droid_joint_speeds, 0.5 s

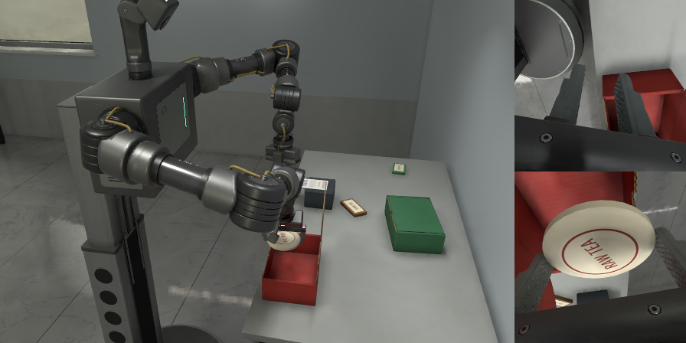R joints 82 17 -106 106 -51 -8 80, 442 -4 145, -3 41 -91, -100 -6 0, 99. L joints 99 42 -115 130 -65 -6 66, 400 246 201, 0 -10 -99, 95 -32 3, 30. Torso joints 845. Base. Camera 594 -1092 935, -18 87 -46, 98 20 -2

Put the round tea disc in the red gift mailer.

[-0.15, -0.06, -0.05, -0.35, 0.11, 0.06, -0.28, 0.14, 0.00, 0.00, 0.00, -0.01, 0.00, 0.00, -0.01, 0.73, 0.000, 0.000, 0.000, 0.000]
